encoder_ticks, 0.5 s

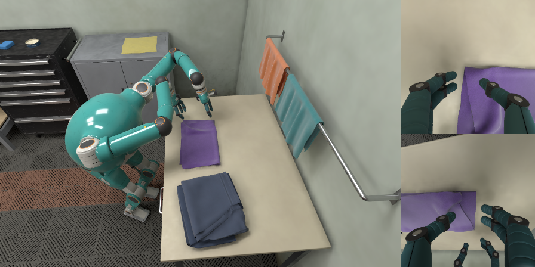R joints 137 -6 -65 83 71 -105 7, 327 263 877, 42 6 -90, -28 96 -7, 46, tips 0 -32 145, 12 31 147, -12 31 147. L joints 108 106 -63 128 -87 77 -18, 481 323 878, 35 -2 -94, 33 -93 14, 41, tips 0 29 145, 12 -29 147, -12 -28 146. Torso joints 304. Base. Camera 741 -662 1802, -21 64 -74, 95 31 0
3611,1982,1307,2995,2860,853,2132,46,0,-32,145,12,31,147,-12,31,147,3282,3259,1337,3504,1064,2920,1848,41,0,29,145,12,-29,147,-12,-28,146,304,0,0,2048

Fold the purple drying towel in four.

3661,2008,1257,2951,2986,913,2333,42,0,-30,146,12,29,146,-12,29,146,3291,3260,1330,3504,1065,2921,1848,41,0,30,146,12,-29,147,-12,-28,146,302,0,0,2048
